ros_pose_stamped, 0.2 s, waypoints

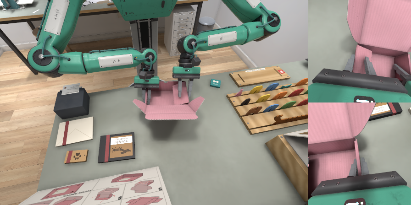R 461 -76 19, 52 -15 -84, -17 -98 7, 10. L 493 96 72, 59 -13 -79, -19 -98 2, 31. Base. Camera 882 -108 579, -59 10 -80, 19 98 -2
right_pose: {position: {x: 0.4607, y: -0.0756, z: 0.0187}, orientation: {x: 0.956, y: -0.070, z: 0.279, w: 0.059}}
right_gripper: {position: 0.0095}
left_pose: {position: {x: 0.4933, y: 0.0957, z: 0.0717}, orientation: {x: 0.943, y: -0.088, z: 0.319, w: 0.041}}
left_gripper: {position: 0.0312}
base: {forward: 0.0000, left: 0.0000, turn_left: 0.000}

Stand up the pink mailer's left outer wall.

right_pose: {position: {x: 0.4629, y: -0.0750, z: 0.0173}, orientation: {x: 0.956, y: -0.070, z: 0.278, w: 0.058}}
right_gripper: {position: 0.0089}
left_pose: {position: {x: 0.4955, y: 0.0963, z: 0.0704}, orientation: {x: 0.943, y: -0.087, z: 0.317, w: 0.044}}
left_gripper: {position: 0.0412}
base: {forward: -0.0001, left: 0.0001, turn_left: 0.000}
